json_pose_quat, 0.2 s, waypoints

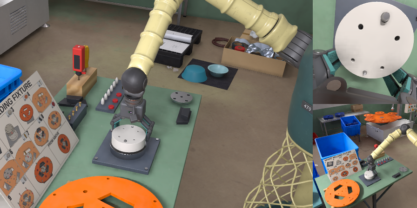R 755 -275 51, -6 -6 -100, 76 -65 0, 111. Base. Camera 1308 813 911, -44 -74 -51, -88 46 9
{"arm": {"position": [0.755, -0.275, 0.051], "rotation": [0.017, 0.908, 0.417, -0.039], "gripper": 0.111}, "base": [0.000, 0.000, 0.000]}

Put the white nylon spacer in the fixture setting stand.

{"arm": {"position": [0.754, -0.275, 0.049], "rotation": [0.016, 0.908, 0.417, -0.034], "gripper": 0.072}, "base": [0.000, 0.000, 0.001]}
